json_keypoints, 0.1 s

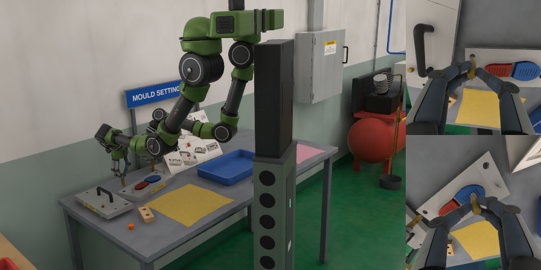R 569 -139 128, 0 0 -100, -59 -81 0, 5, tips 0 -10 145, 12 13 146, -12 11 147. L 623 41 118, 0 0 -100, -17 -98 0, 5, tips 0 12 145, 12 -11 146, -12 -10 146. Base. Camera -490 1416 833, 42 -86 -30, -90 -42 -5
{"right": {"points": [569.3, -139.7, 247.6, 576.2, -129.2, 127.6, 561.4, -149.3, 127.6], "thumb": [0.0, -10.2, 144.7], "index": [11.5, 13.3, 146.4], "middle": [-11.5, 10.5, 146.5]}, "left": {"points": [623.6, 41.4, 237.6, 621.3, 28.9, 117.7, 625.6, 53.3, 117.6], "thumb": [0.0, 11.7, 145.0], "index": [11.5, -10.7, 146.1], "middle": [-11.5, -9.7, 146.4]}, "base": [0.0, 0.0, 0.000]}

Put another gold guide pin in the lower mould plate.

{"right": {"points": [591.9, -189.2, 249.4, 598.6, -181.7, 129.4, 585.9, -197.1, 129.4], "thumb": [0.0, -2.6, 141.5], "index": [11.5, 7.3, 144.0], "middle": [-11.5, 5.1, 144.0]}, "left": {"points": [624.1, 41.7, 237.6, 622.3, 31.5, 117.6, 625.7, 51.2, 117.5], "thumb": [0.0, 3.6, 142.1], "index": [11.5, -2.3, 142.6], "middle": [-11.5, -3.6, 144.6]}}
